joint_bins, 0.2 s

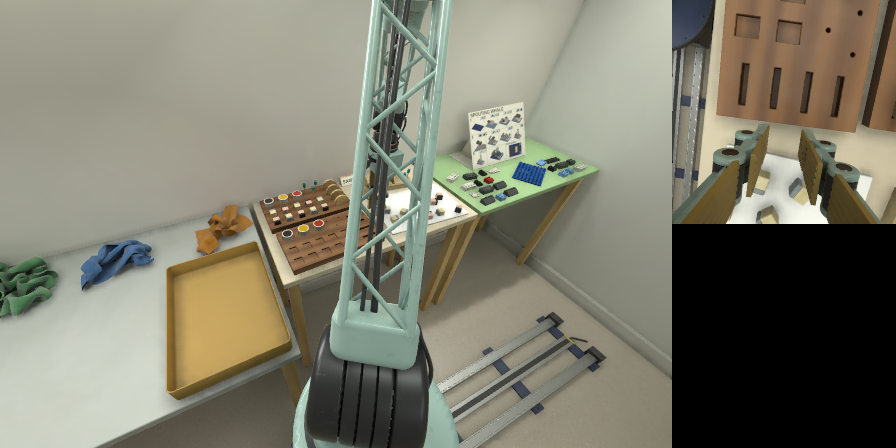R joints 75 36 114 2 30 53, 213 -665 101, 1 1 -100, 77 -64 0, 37. Torso joints 102. Base. Camera 14 134 738, 31 -68 -67, -91 -41 0

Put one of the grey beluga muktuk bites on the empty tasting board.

141 133 119 129 132 138 53 128 128 128 128
